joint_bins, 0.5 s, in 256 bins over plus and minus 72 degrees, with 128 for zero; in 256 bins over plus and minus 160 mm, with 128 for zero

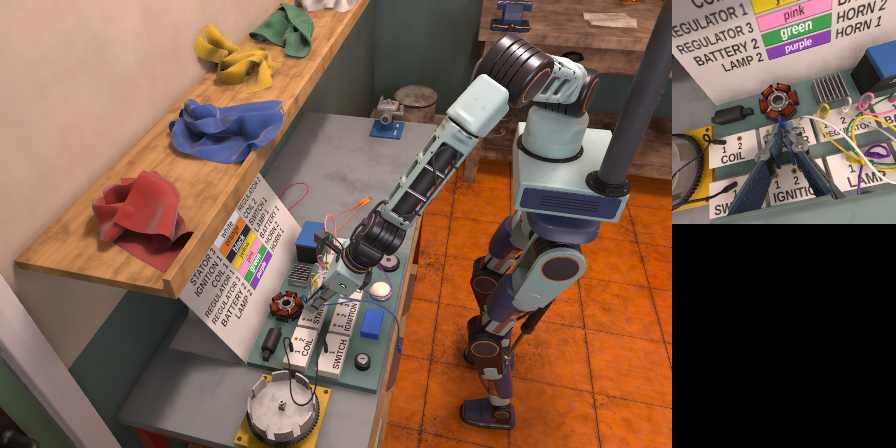R joints -66 59 -18 90 -37 19 93, 501 432 865, 53 0 -85, 0 -100 0, 8. Torso joints 434. Base. Camera 244 1104 1721, 21 -72 -66, -97 -25 -3

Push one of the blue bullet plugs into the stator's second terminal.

127 126 127 130 128 128 128 42 128 128 128 128
